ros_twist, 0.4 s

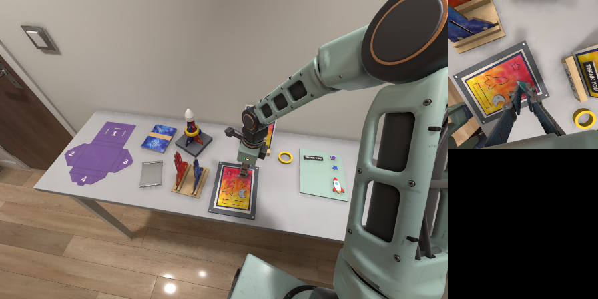R 380 281 43, 0 6 -100, 99 12 1, 12. Base. Camera -13 168 693, 55 27 -79, 45 -89 0

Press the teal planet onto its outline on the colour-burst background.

twist: {linear: {x: 0.001, y: 0.001, z: -0.006}, angular: {x: 0.00, y: 0.00, z: 0.00}}
gripper: {position: 0.000}
cmd_vel: {linear: {x: 0.000, y: 0.000}, angular: {z: 0.000}}
